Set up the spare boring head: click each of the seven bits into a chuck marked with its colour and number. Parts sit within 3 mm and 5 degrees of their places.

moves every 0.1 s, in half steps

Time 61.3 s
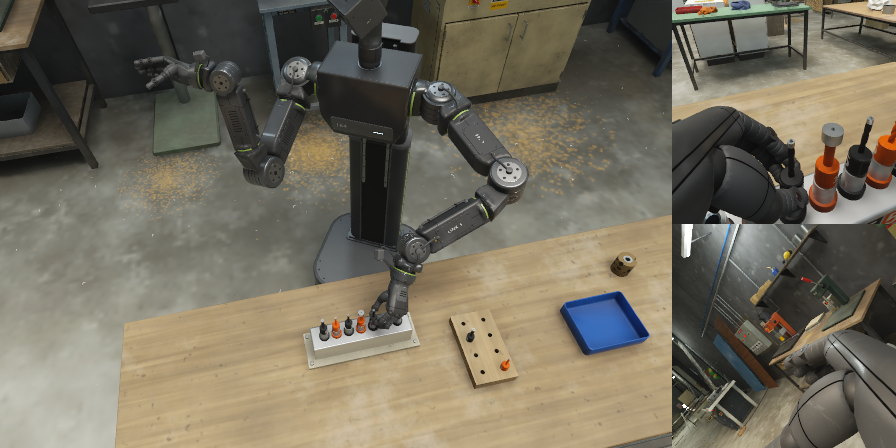C552 R373673506413499451451495587081t513490603i518589604m503590605r489590602l476588586e438748494 L513772387440579488481501598012t514472604i520448605m505447605r491464547l482465542e598723455

L498506501
L500496503t501481493i499509497m499509497
L501494502t500493498i500503499m500503499
L500494503t500501500i500499500m500499500
Lt500501500
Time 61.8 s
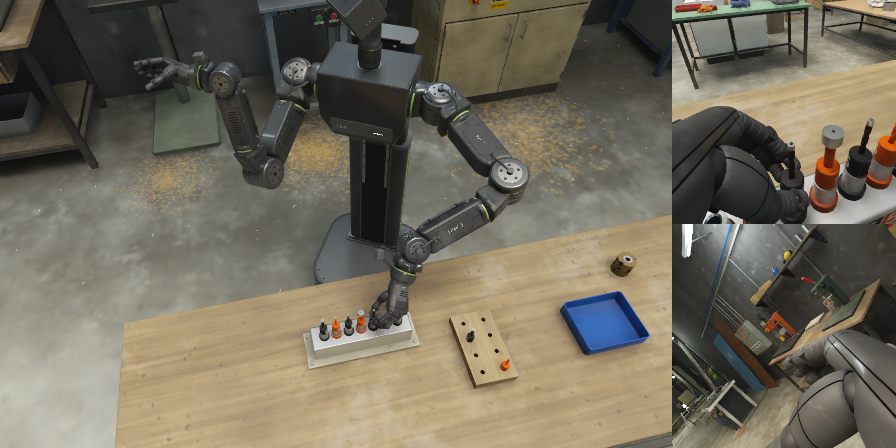C552 R373673505413499451451495587081t513490603i518589604m503590605r489590602l476588586e437748494 L514771387440580489481500598015t514474605i520446605m505446605r491464547l482465542e599722455

L500496503t501501500i499498500m500498500
L502496503t501502500i500498500m500498500
L508492504t500507500i500494500m500494500r500501501l500501501e503490500
L525480506t499507500m500494500l501502502
L546468505500498500500t499505500i500497500m500497500r500502505l500501503
L579468498500494500500r500501503l501502504
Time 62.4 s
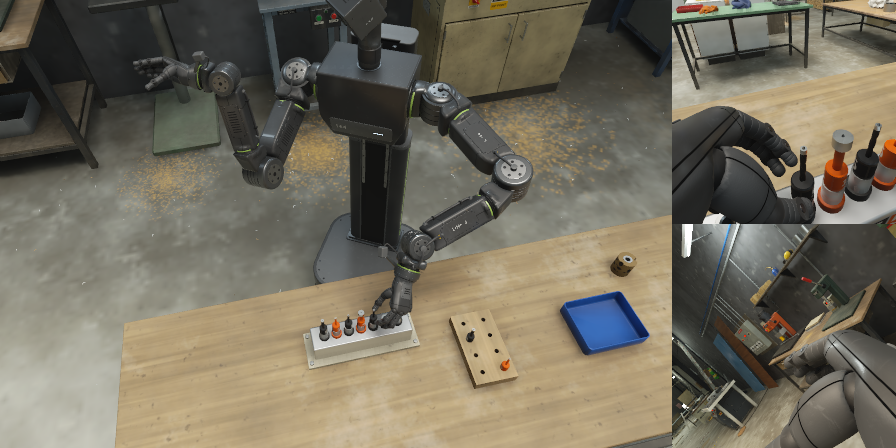C552 R373673505413499451451495587081t513490603i518589604m503590605r489590602l476588586e437748494 L517769388440579488481500598028t513481605i520440605m505440605r491465549l482466544e602720456

L604476489498488501500r500501506l500501505
L621488481500482503500
L626498478500478503500r500500504e558494544
L628504474498474501500l501500501e547496540
L628506474498472501500l501500501e544494539
